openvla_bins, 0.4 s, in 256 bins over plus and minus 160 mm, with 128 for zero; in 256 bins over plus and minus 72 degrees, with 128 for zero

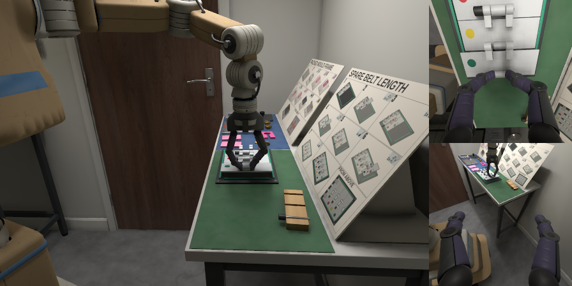R -247 46 221, 63 17 76, 74 16 -65, 126, tips 0 -74 146, 0 74 147. L 84 57 712, 6 94 35, 99 -2 -12, 14, tips 0 15 145, 0 -15 146. Camera 347, -6 -94 -34

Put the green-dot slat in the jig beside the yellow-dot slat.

128 128 128 128 128 128 255 128 128 128 128 128 128 128 128 127 128 128 128 0 128 128 128 128 128 128
